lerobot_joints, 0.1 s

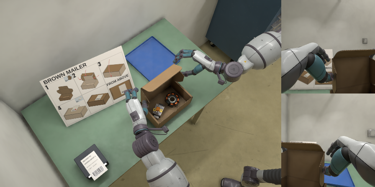R joints 30 81 -44 127 -30 -56 139, 645 -414 203, 77 18 -62, 60 -55 58, 51, tips 22 22 153, 30 93 155, 6 93 155. L joints 59 14 -44 83 77 -29 -6, 797 -197 205, 8 -79 -61, -71 38 -59, 50, tips 22 -23 153, 30 -93 155, 6 -93 154. Torso joints 519. Base. Camera 659 280 1245, 12 -43 -90, -97 -25 -1
{"right_j1.pos": 29.8, "right_j2.pos": 81.1, "right_j3.pos": -44.0, "right_j4.pos": 126.7, "right_j5.pos": -29.8, "right_j6.pos": -55.7, "right_j7.pos": 139.3, "right_grip.pos": 43, "right_thumb_x.pos": 21.9, "right_thumb_y.pos": 21.8, "right_thumb_z.pos": 153.4, "right_index_x.pos": 30.2, "right_index_y.pos": 92.8, "right_index_z.pos": 154.6, "right_middle_x.pos": 6.0, "right_middle_y.pos": 93.5, "right_middle_z.pos": 154.8, "left_j1.pos": 58.8, "left_j2.pos": 14.3, "left_j3.pos": -44.4, "left_j4.pos": 83.4, "left_j5.pos": 77.5, "left_j6.pos": -28.9, "left_j7.pos": -6.0, "left_grip.pos": 42, "left_thumb_x.pos": 22.2, "left_thumb_y.pos": -22.5, "left_thumb_z.pos": 153.2, "left_index_x.pos": 29.8, "left_index_y.pos": -93.2, "left_index_z.pos": 154.8, "left_middle_x.pos": 5.8, "left_middle_y.pos": -93.0, "left_middle_z.pos": 154.4, "t1.pos": 519.1, "forward.pos": 0.0, "left.pos": 0.0, "turn_left.pos": 0.0}

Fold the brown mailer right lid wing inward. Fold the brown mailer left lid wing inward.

{"right_j1.pos": 29.6, "right_j2.pos": 81.4, "right_j3.pos": -43.9, "right_j4.pos": 126.5, "right_j5.pos": -30.6, "right_j6.pos": -54.4, "right_j7.pos": 140.2, "right_grip.pos": 43, "right_thumb_x.pos": 24.2, "right_thumb_y.pos": 21.8, "right_thumb_z.pos": 153.7, "right_index_x.pos": 30.2, "right_index_y.pos": 92.9, "right_index_z.pos": 154.6, "right_middle_x.pos": 6.0, "right_middle_y.pos": 94.2, "right_middle_z.pos": 154.9, "left_j1.pos": 59.1, "left_j2.pos": 14.1, "left_j3.pos": -44.4, "left_j4.pos": 82.8, "left_j5.pos": 80.0, "left_j6.pos": -29.9, "left_j7.pos": -8.0, "left_grip.pos": 42, "left_thumb_x.pos": 24.0, "left_thumb_y.pos": -22.2, "left_thumb_z.pos": 153.8, "left_index_x.pos": 29.8, "left_index_y.pos": -93.2, "left_index_z.pos": 155.0, "left_middle_x.pos": 5.8, "left_middle_y.pos": -93.0, "left_middle_z.pos": 154.5, "t1.pos": 519.0, "forward.pos": -0.1, "left.pos": 0.0, "turn_left.pos": 0.0}
